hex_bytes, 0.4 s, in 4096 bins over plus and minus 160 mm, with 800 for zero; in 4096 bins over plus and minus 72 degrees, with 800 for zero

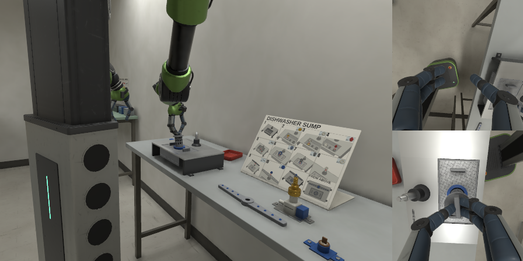R -83 255 1231, 11 99 -12, -75 0 -67, 4, tips 0 -11 145, 12 10 146, -12 10 146. L -368 191 1216, 0 100 0, 82 0 58, 46, tips 0 32 145, 12 -31 147, -12 -31 146. Base. Camera 413, 1 19 98, 100 -4 0

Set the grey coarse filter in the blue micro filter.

81880382E7FD7DA7FFFFF800800800800800800800800800800800800800800800A29800800800800800800800800800800800800
